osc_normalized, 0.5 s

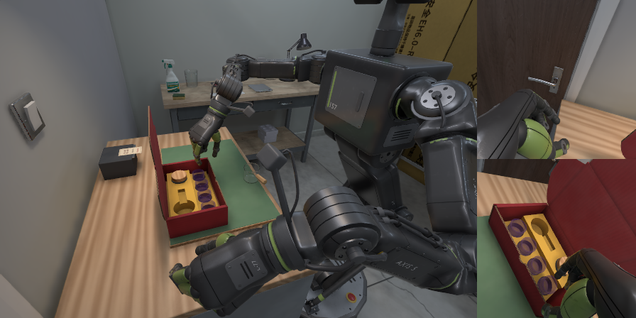R 518 -76 112, -1 -13 -99, 90 44 -7, 27, tips 15 17 124, 15 76 125, 7 43 73, -10 40 62, -22 39 57. L 620 311 184, 35 -66 -67, -88 -47 0, 14, tips 15 -26 124, 15 -67 125, 6 -44 75, -10 -40 66, -21 -39 59. Base. Camera 622 529 502, -27 -79 -54, -95 32 2

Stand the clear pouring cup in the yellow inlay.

[-0.294, 0.057, 0.031, -0.177, -0.014, -0.570, 0.42, 0.000, 0.000, 0.000, 0.000, 0.000, 0.000, 0.000, 0.000, 0.000, 0.000, 0.005, 0.017, 0.001, -0.003, 0.007, 0.000, 0.003, -0.001, 0.000, 0.000, 0.000, 0.70, 0.000, 0.000, 0.000, 0.000, 0.000, 0.000, 0.000, 0.000, 0.000, 0.000, 0.000, 0.000, 0.000, 0.000, 0.000, 0.000, 0.000, 0.000]
